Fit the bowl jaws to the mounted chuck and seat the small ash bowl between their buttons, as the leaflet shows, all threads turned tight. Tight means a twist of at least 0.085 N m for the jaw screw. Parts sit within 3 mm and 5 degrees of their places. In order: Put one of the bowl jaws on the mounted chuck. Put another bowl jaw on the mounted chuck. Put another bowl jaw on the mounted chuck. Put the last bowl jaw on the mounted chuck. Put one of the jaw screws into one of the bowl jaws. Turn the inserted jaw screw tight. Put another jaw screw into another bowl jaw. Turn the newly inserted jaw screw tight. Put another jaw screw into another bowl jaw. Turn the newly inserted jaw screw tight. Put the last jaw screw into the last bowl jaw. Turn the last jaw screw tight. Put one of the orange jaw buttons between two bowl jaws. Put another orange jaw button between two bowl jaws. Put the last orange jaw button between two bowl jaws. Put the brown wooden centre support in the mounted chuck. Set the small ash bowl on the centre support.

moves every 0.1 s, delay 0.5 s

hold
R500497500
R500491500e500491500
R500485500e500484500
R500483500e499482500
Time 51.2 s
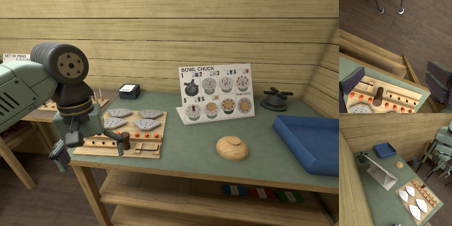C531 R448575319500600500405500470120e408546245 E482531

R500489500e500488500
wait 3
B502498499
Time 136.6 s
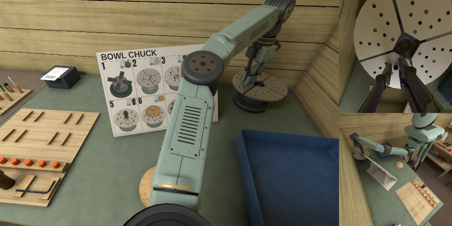C545 R579585390500600500544500410016e514547331 E498545

R503500499500440500500
R503500500500441500500
R502500502500440500500
R502500503500441500500
R501500503500441500500
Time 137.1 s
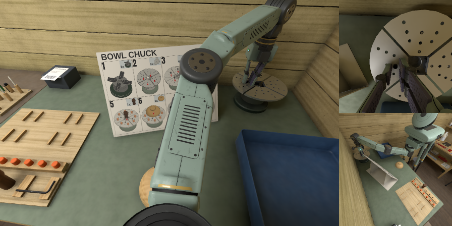C545 R580586388500600500599500512016e514545330 E498545

R501500503500440500500
R500500503500445500500
R500500502500465501500
hold
R500500500500498500500
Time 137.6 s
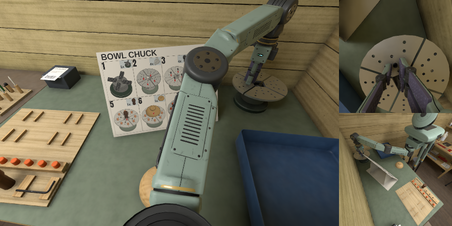C545 R581586389500600500544500590016e516544329 E498545

hold
hold
R500500500500501500484
R500499499500505500500
R500499498500525500500
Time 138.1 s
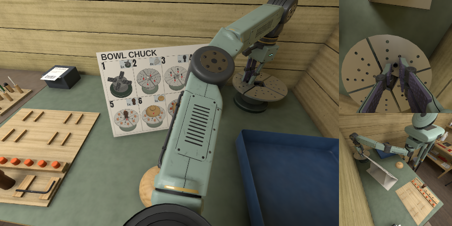C545 R581585390499600500469500595016e518544329 E498545

R500500498500547500500
R499500497500557500500
R499500497500559499500
R498500498500560500500
R498500498500559500500
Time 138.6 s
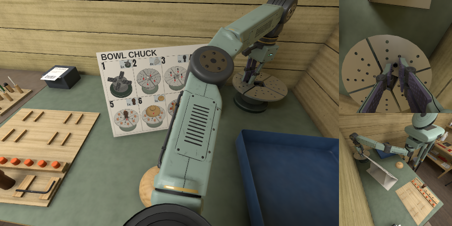C545 R581585390500600500472500596012e518544329 E498545

R497500499500560500500
R497500500500561500500
R497500500500559500500
R497500501500560500500
R497500502500559500500
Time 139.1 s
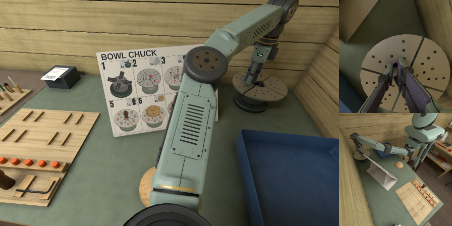C545 R581585389500600500565500576008e515545330 E498545

R498500503500560500500
R498500503500559500500
R499500503500560499500
R500500504500560499500
R500500504500561500500
